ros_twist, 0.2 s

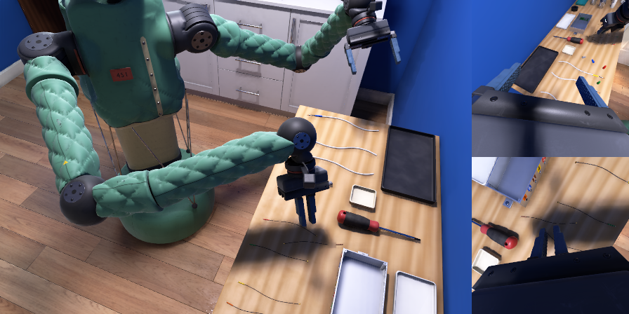R 827 262 59, 53 -5 -85, -10 -100 0, 14. L 543 638 227, 84 -21 -50, -38 -89 -26, 110. Camera 1165 -62 758, -63 26 -73, 40 92 -1

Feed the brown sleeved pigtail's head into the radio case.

right_twist: {linear: {x: 0.021, y: 0.003, z: 0.014}, angular: {x: 0.00, y: 0.02, z: -0.74}}
right_gripper: {position: 0.011}
left_twist: {linear: {x: 0.000, y: 0.000, z: 0.000}, angular: {x: 0.00, y: 0.00, z: 0.00}}
left_gripper: {position: 0.110}
